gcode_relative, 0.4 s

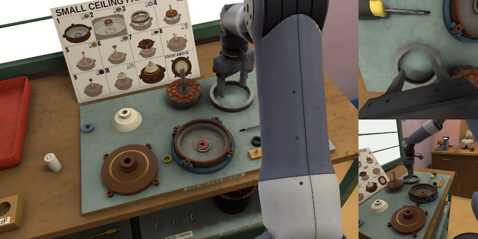R 539 -263 66, 0 0 -100, 0 100 0, 70. Base. Camera 22 190 674, 61 -31 -73, -53 -84 -8

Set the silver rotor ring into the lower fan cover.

G91 G1 X2.6 Y-6.2 Z-25.9
